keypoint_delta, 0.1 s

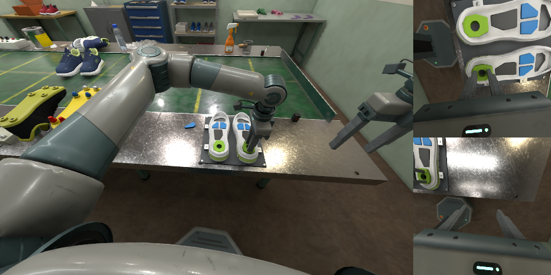R 441 336 251, 0 100 0, 99 0 -14, 88. L 183 469 357, 0 100 2, 6 -2 100, 30. Base. Head 8 49. Camera 543, 0 76 65, 100 0 0

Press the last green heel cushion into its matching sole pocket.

R501501501499499499499499499 L500505502503501501501499492 B500500500 E500500
